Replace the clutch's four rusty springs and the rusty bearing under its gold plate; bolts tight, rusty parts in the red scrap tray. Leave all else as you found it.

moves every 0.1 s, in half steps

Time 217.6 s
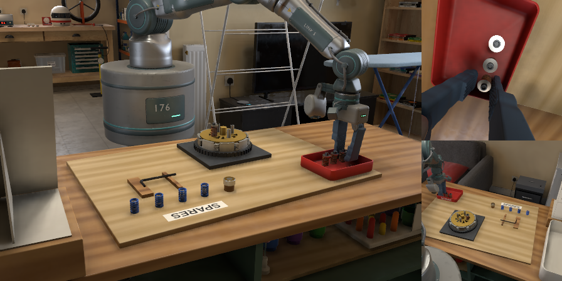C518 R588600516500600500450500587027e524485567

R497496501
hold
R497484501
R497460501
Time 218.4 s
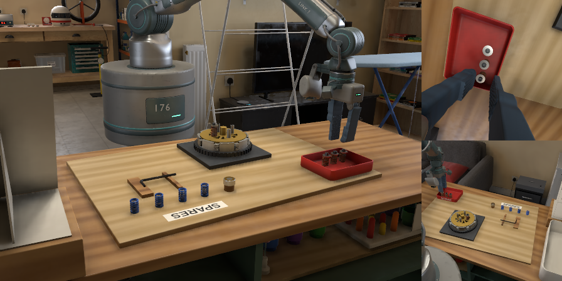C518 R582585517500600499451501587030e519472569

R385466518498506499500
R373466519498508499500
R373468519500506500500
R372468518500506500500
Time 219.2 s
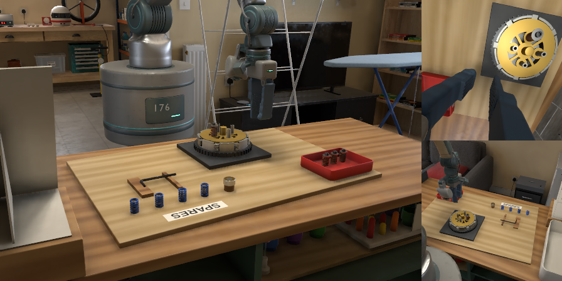C518 R528573525502600496461504592030e490436574

R371498517500506500500
R372504517498506499500
R390506516497506501500
R422504513
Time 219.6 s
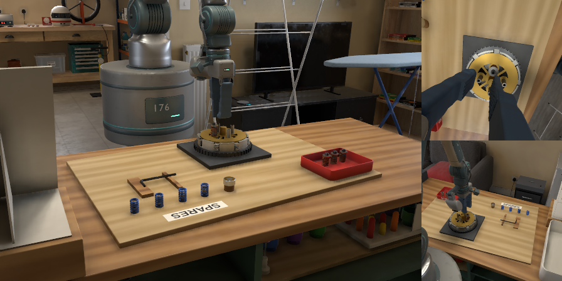C518 R503574529503600495465506593030e477429575

R457502507501502503500
R484500503501502503500
hold
hold
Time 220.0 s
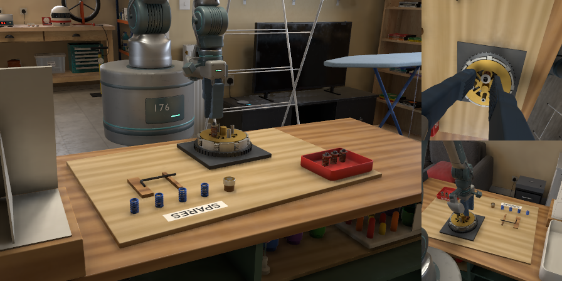C518 R499575529502600495466505594030e474428575

hold
hold
hold
R500500500
hold
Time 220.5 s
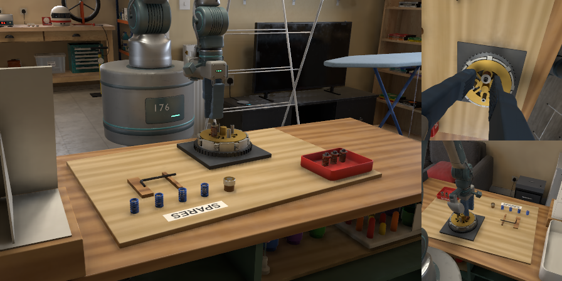C518 R499575529502600495466505594030e475428575

hold
hold
R499516502
R499536502
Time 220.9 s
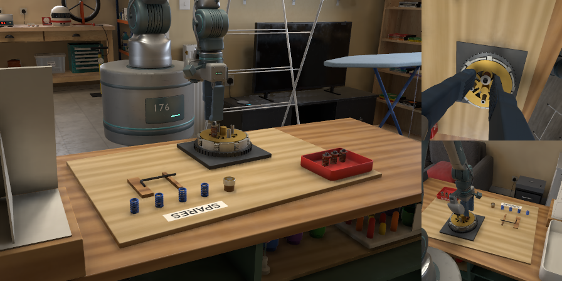C518 R499578529502600495466505594030e475429573

R499544502
R499540502
R500530500
R501518498498500499500
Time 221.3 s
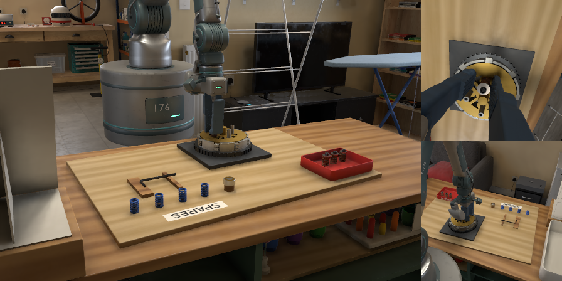C518 R500586528502600495466505594030e479435568

R501506498
hold
hold
R499498502500500500470
hold
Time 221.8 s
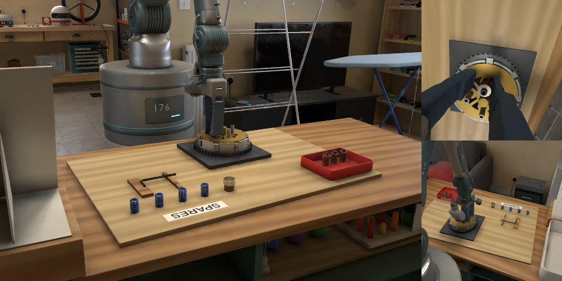C518 R500587528502600495466505594030e479435567

hold
hold
hold
hold
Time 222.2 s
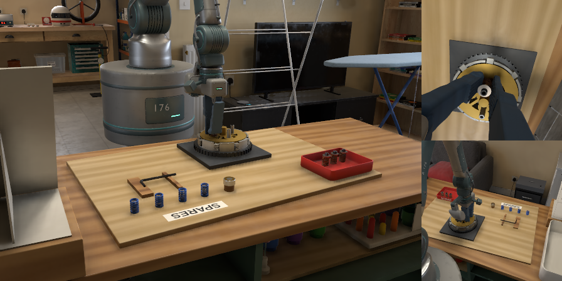C518 R500587528502600495466505594016e479435567

R499496504
R497492503500498500500
R497492501500486500500
R497492501500474500500
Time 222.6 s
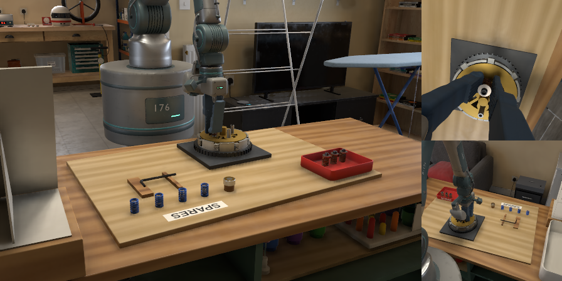C518 R500586528502600495459505591016e479435567

R496494500500468500500
R496494500500468500500
R497494501500474500500
R496494502500480500500
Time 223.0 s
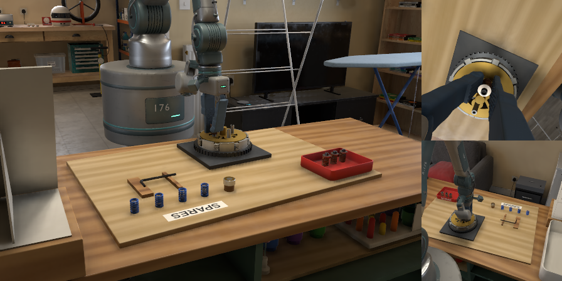C518 R499585528503600496441505580016e478435567

hold
R498496503
hold
hold
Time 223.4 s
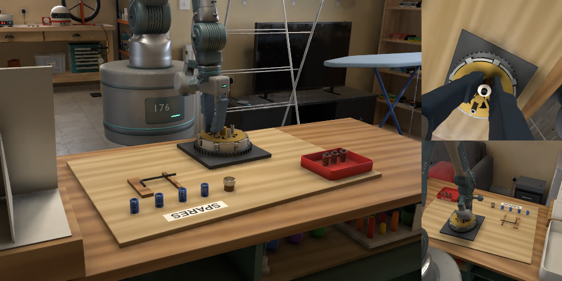C518 R499585528504600496439505579016e478434567

R498474503
R500452503
R512444497
R534452488
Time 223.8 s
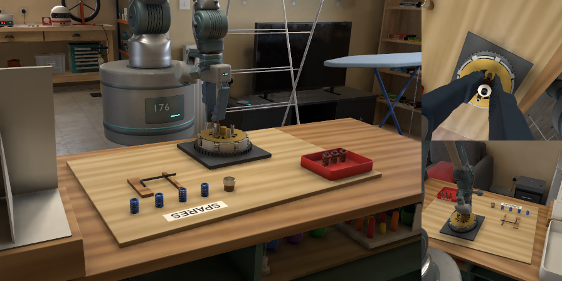C518 R501576527504600496439505579016e475430572

R569468475502504501500
R598484464502506501500
R612496461502506501500
R613504461502508501500
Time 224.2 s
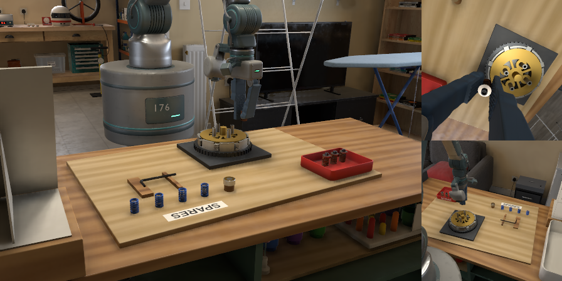C518 R522573519501600498442503582016e484434572

R608514462501508498500
R607524462501506498500
R605530462501506498500
R606534462500506500500
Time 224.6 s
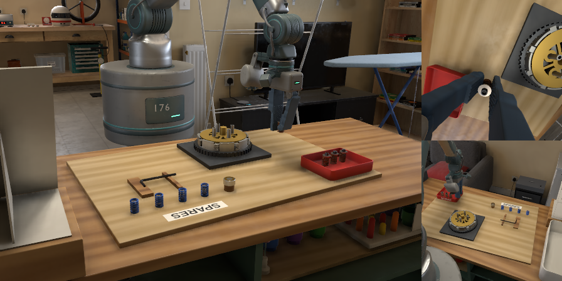C518 R546579511500600500447500585016e498448566

R605534463500506500500
R598532465499506497500
R573524472499506497500
R545514483
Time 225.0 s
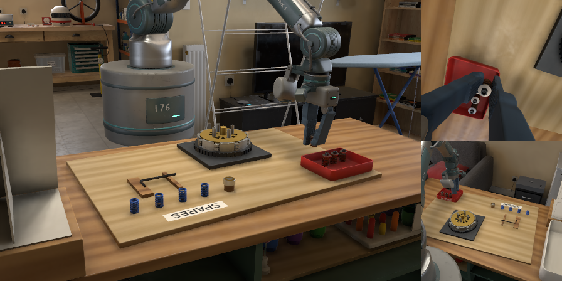C518 R565586504499600500450500587016e509466561

R518504492
hold
R497498501
hold
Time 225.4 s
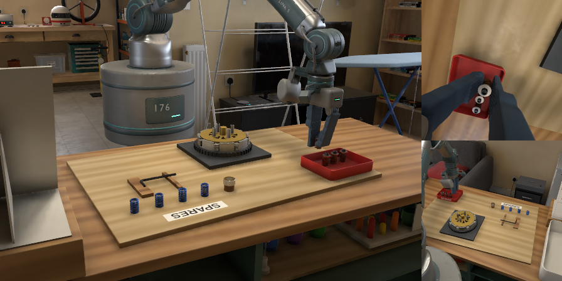C518 R567586503500600500450500587016e511469561

R497502501
R496520500500502500500
R496540500
R496550500500502500500
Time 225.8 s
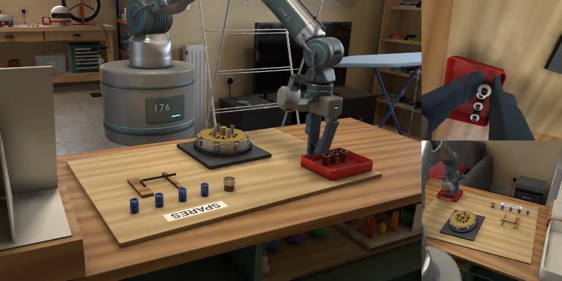C518 R566593503500600500451500587016e512472560

R497546501
R496532503501502498500
R496518503
hold
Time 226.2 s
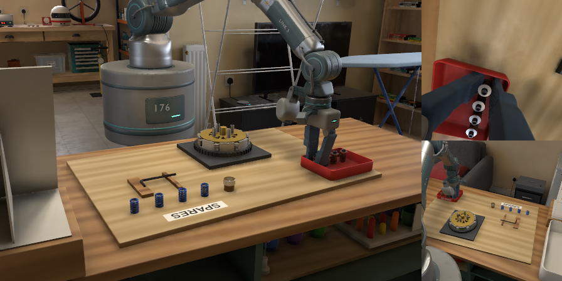C518 R566600503500600501452500588016e513477558

R497500501
hold
hold
R497498501500500500511
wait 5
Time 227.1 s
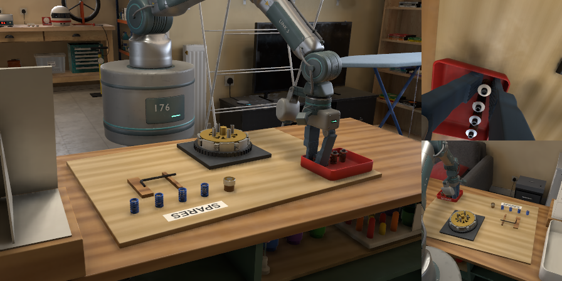C518 R566600503500600501452500588025e513477558

hold
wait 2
R496496503
R495494504
hold
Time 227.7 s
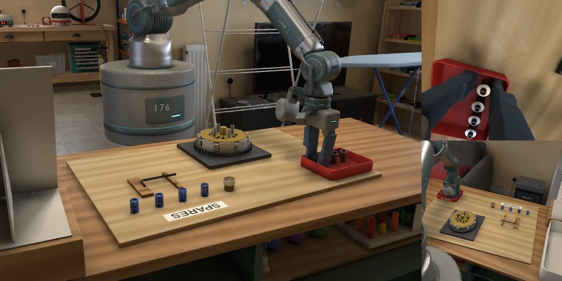C518 R566600503500600501452500588027e513477558

hold
hold
R497476501
R496454503498500499495
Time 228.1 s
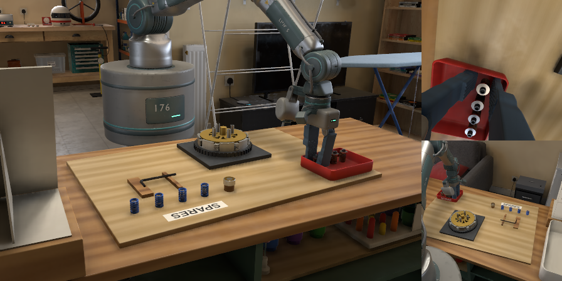C518 R566598504500600501452500588027e512476559

R495438504
R488438505498508504500
R469450510497534514500
R449464521494562524500
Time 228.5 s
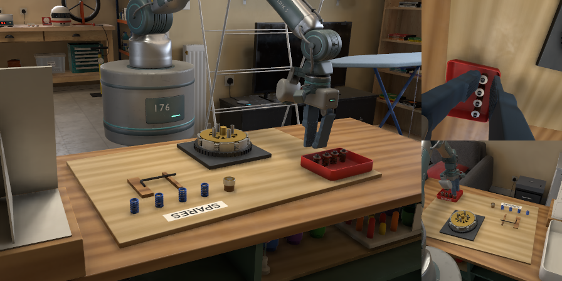C518 R563586505496600499462500593022e510467562

R437472526494576530500
R431474527497580534500
R430476529502582534500
R431476531507582534500
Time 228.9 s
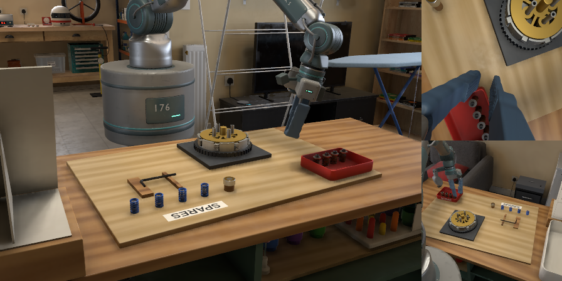C518 R550581511473596506520500598022e510465563

R431474534513580532500
R432474536517580530500
R434474537522582527500
R437476536526582523500
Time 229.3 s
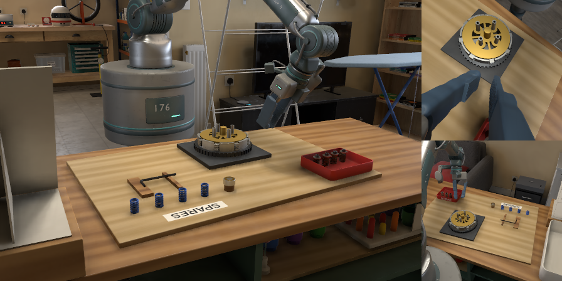C518 R536576518466587536573500569022e506468557

R440480537529582519500
R441484537532582514500
R443490537534580507500
R444494536535580502500
